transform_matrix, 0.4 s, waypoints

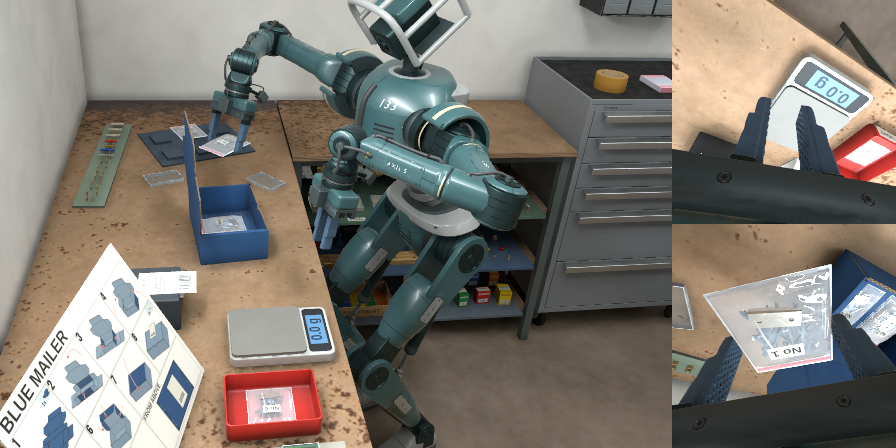R 402 -252 159, 31 14 -94, -44 90 -2, 81. L 403 290 172, 20 0 -98, 1 100 0, 24. Base. Camera 1006 1362 913, -44 -75 -50, -88 48 6
right matrix: -0.841 -0.445 0.307 0.402 -0.424 0.895 0.135 -0.252 -0.335 -0.016 -0.942 0.159; gripper: 0.081
left matrix: -0.979 0.009 0.204 0.403 0.009 1.000 -0.002 0.290 -0.204 0.000 -0.979 0.172; gripper: 0.024
base: 0.000 0.000 0.000

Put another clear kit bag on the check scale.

right matrix: -0.795 -0.529 0.296 0.399 -0.500 0.849 0.171 -0.232 -0.342 -0.012 -0.940 0.161; gripper: 0.077
left matrix: -0.979 0.010 0.204 0.403 0.009 1.000 -0.003 0.290 -0.204 -0.001 -0.979 0.172
